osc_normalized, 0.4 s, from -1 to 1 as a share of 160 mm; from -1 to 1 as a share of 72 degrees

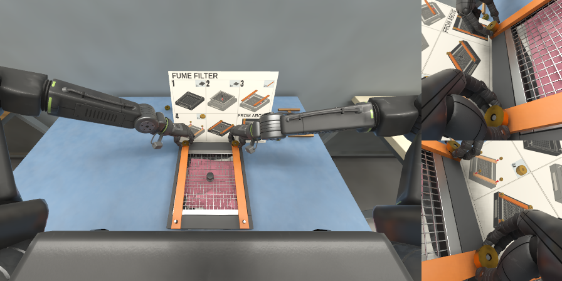R 452 -106 63, 0 0 -100, 74 68 0, 21, tips 12 22 104, 20 56 106, 5 55 105, -9 36 47, -18 35 43. L 452 106 63, 0 1 -100, -39 92 1, 21, tips 14 -22 104, 20 -56 105, 5 -56 105, -8 -36 48, -18 -35 43. Base. Head 0 55. Camera 126 -2 553, 57 0 -82, 0 -100 0

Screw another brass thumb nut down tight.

[-0.002, 0.002, 0.002, 0.000, 0.004, -0.428, 0.83, -0.006, -0.058, 0.023, 0.006, 0.029, 0.014, 0.006, 0.026, 0.012, 0.000, 0.000, 0.000, 0.000, 0.000, 0.000, -0.006, 0.003, 0.001, 0.002, 0.005, -0.430, 0.85, -0.003, 0.008, 0.004, 0.004, -0.007, 0.001, 0.001, -0.006, -0.001, 0.000, 0.000, 0.000, 0.000, 0.000, 0.000, 0.000, 0.000, 0.000, 0.000, 0.000]
